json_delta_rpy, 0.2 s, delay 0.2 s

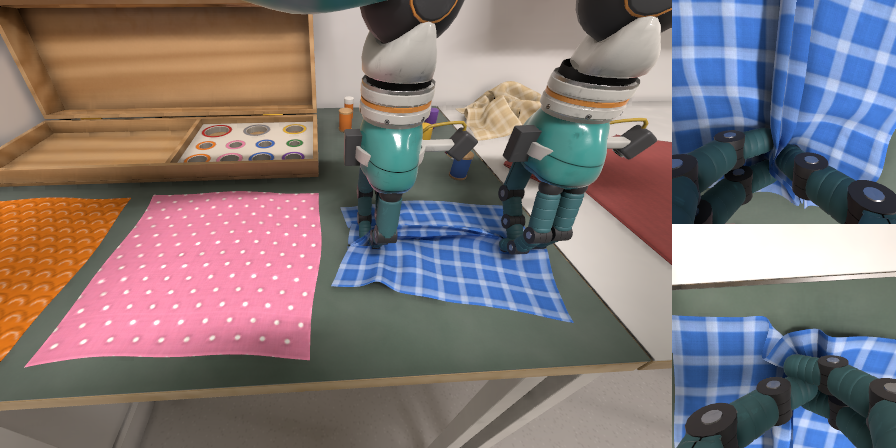R 437 -231 20, 0 -1 -100, -100 0 0, 0, tips 0 12 139, 12 8 142, -12 16 145. L 441 -66 18, 1 1 -100, -100 -1 -1, 0, tips 0 3 146, 12 -13 146, -12 -10 147. Base. Head -3 42. Camera 191 -4 264, 74 -4 -67, -5 -100 0

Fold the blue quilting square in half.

{"right": {"position": {"x": 0.2, "y": 0.0, "z": -0.8}, "thumb": {"thumb_x": 0.0, "thumb_y": -1.0, "thumb_z": 0.9}}, "left": {"thumb": {"thumb_x": 0.0, "thumb_y": 1.8, "thumb_z": 1.1}, "index": {"index_x": 0.0, "index_y": -1.2, "index_z": 1.2}, "middle": {"middle_x": 0.0, "middle_y": -1.2, "middle_z": 0.4}}}
